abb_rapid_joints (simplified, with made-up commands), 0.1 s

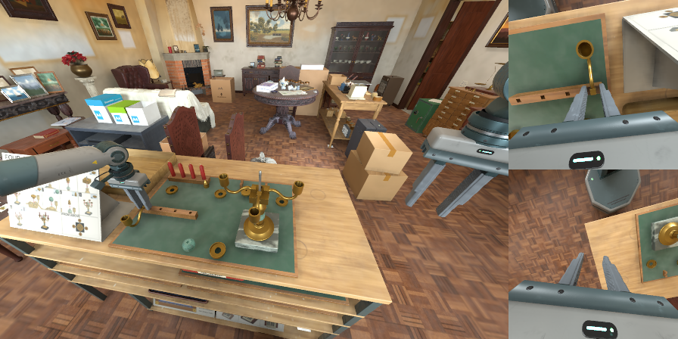R joints 140 69 -116 126 116 -98 84, 417 -376 1148, 0 0 -100, 49 87 0, 46. L joints 94 65 -105 93 -90 77 -158, 596 484 896, 2 0 -100, 11 99 0, 30. Torso joints 705. Base. Camera 142 4 1444, 80 3 -60, 4 -100 0
T_ROB_R: MoveAbsJ [140.2,69.1,-116.1,125.9,115.9,-97.7,83.6], v10, fine, tool0;
T_ROB_R: g_MoveTo 46.4;
T_ROB_L: MoveAbsJ [93.8,64.6,-105.2,93.5,-89.7,76.9,-157.7], v10, fine, tool0;
T_ROB_L: g_MoveTo 30.1;
Set_torso [704.7];
Set_base [0.0,0.0,0.0];

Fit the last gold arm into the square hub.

T_ROB_L: MoveAbsJ [93.6,64.9,-105.2,93.9,-90.1,76.4,-157.4], v20, fine, tool0;
Set_base [0.0,0.2,0.0];
